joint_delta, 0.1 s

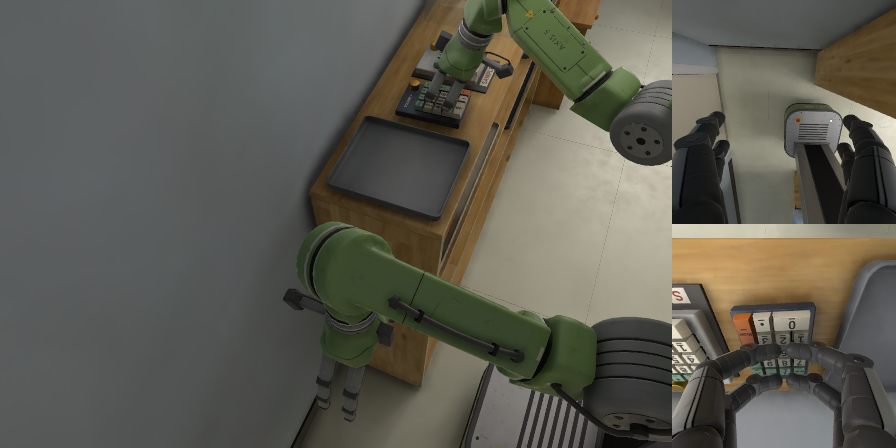R joints 19 -13 36 94 142 125 29, 490 -309 42, 31 1 -95, -1 100 0, 3, tips 18 -10 130, 18 10 131, -18 10 130, -18 -10 130. L joints 7 -32 71 74 118 150 -159, 419 242 63, 0 0 -100, 0 -100 0, 126, tips 18 74 147, 18 -74 147, -18 -74 147, -18 74 147. Torso joints 760. Base. Camera 284 452 749, 31 -48 -82, -90 -43 -9

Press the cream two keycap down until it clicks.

R500500509500491514493508t500494500i500506500m500506500r500494500 L500500499501500499500500 B500500500
